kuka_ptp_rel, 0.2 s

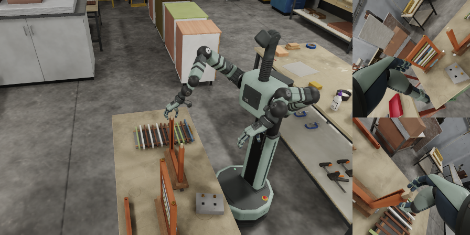R joints 134 23 36 99 49 2 -3, 585 -219 343, 0 0 -100, 95 -30 0, 43, tips 12 12 105, 20 66 105, 5 67 105, -9 34 55. L joints 158 39 29 67 56 -48 -77, 540 382 576, -1 0 -100, -94 33 1, 81, tips 13 10 103, 18 -89 104, 3 -89 105, -11 -90 102. Torso joints 810. Base. Camera 1321 995 1422, -43 -67 -61, -85 53 2

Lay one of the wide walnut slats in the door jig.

R: PTP_REL {A1 2.00, A2 1.52, A3 -0.54, A4 1.28, A5 -0.05, A6 1.07, A7 -0.43}
R: GRIP(31.7)
R: SET_thumb({thumb_x 0.1, thumb_y 6.1, thumb_z 0.0})
R: SET_index({index_x 0.0, index_y -6.1, index_z 0.0})
R: SET_middle({middle_x 0.0, middle_y -6.1, middle_z 0.0})
L: PTP_REL {A1 -0.26, A2 -0.20, A3 0.04, A4 -0.24, A5 -0.10, A6 -0.08, A7 0.07}
